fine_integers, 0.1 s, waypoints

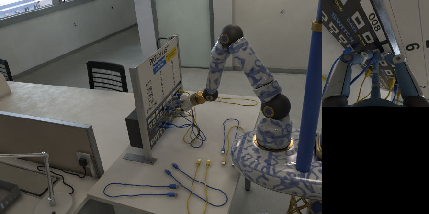R 597 -131 181, 91 3 -41, 23 -85 47, 10, tips 0 -16 145, 6 2 141, -14 9 145. Base. Camera -5 1121 938, 41 -78 -47, -91 -40 -12
59714,-13104,18150,23333,6787,15237,1040,0,-1626,14465,634,227,14079,-1391,907,14529,0,0,0

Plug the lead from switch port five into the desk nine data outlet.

57928,-13018,18350,23788,6522,14662,673,0,-1427,14365,622,202,14059,-1189,704,14428,-29,0,-4
